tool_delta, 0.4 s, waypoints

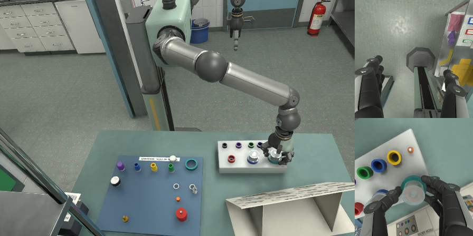R 310 868 583, -1 100 4, 91 3 -41, 49, tips 0 -34 145, 23 24 146, 0 33 146, -23 23 146. L 255 710 1288, 0 100 0, -14 0 -99, 126, tips 0 76 145, 23 -74 147, 0 -74 147, -23 -74 147. Base. Camera 945, -9 71 70, 99 12 0

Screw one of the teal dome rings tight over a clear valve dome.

R500500500500500500502t500499500i500501501m500501500r500501501 L500500500500500500500 B500500500
